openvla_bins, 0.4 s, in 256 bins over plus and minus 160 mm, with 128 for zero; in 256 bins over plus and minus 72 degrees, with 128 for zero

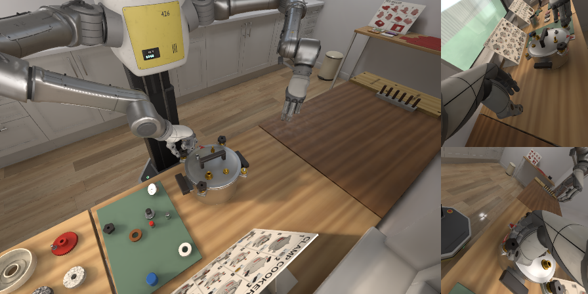R -138 16 745, -3 71 70, 76 -44 47, 25, tips 15 30 134, 26 72 135, 7 71 134, -11 47 60. L 259 -130 800, -2 71 71, 30 -67 68, 32, tips 15 -27 135, 26 -74 136, 7 -75 136, -11 -43 71. Base. Camera 703, 2 -71 -71

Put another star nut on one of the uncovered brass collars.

128 128 128 128 143 142 63 128 107 135 130 139 131 129 137 131 128 128 128 128 129 128 128 128 128 78 128 128 128 128 128 128 128 128 128 128 128 128 128 128 128
